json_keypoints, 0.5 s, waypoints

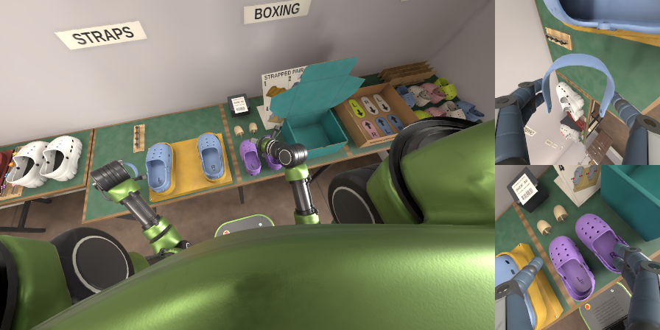R 447 -186 962, 54 -12 -84, -51 -84 -21, 105, tips 0 -62 145, 12 60 147, -12 60 147. L 457 443 959, 67 41 -62, -71 12 -69, 92, tips 0 55 146, 12 -53 147, -12 -55 147. Base. Camera 89 -14 1620, 39 -10 -92, -25 -97 0
{"right": {"points": [382.9, -172.2, 1062.2, 478.8, -134.0, 974.7, 415.6, -238.8, 949.1], "thumb": [0.0, -61.7, 145.1], "index": [11.5, 60.4, 146.5], "middle": [-11.5, 60.5, 146.7]}, "left": {"points": [376.3, 394.3, 1033.7, 416.8, 449.7, 920.5, 496.6, 436.2, 997.7], "thumb": [0.0, 55.2, 145.6], "index": [11.5, -53.1, 146.8], "middle": [-11.5, -54.5, 146.5]}, "base": [0.0, 0.0, 0.000]}

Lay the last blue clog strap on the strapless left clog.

{"right": {"points": [382.9, -172.2, 1062.2, 478.8, -134.0, 974.7, 415.6, -238.9, 949.1], "thumb": [0.0, -61.1, 145.1], "index": [11.5, 60.3, 146.5], "middle": [-11.5, 60.8, 146.6]}, "left": {"points": [368.7, 364.3, 1080.4, 406.2, 414.4, 967.1, 454.1, 332.9, 988.4], "thumb": [0.0, 37.1, 145.7], "index": [11.5, -39.8, 146.9], "middle": [-11.5, -38.3, 146.6]}, "base": [0.0, 0.1, 0.000]}
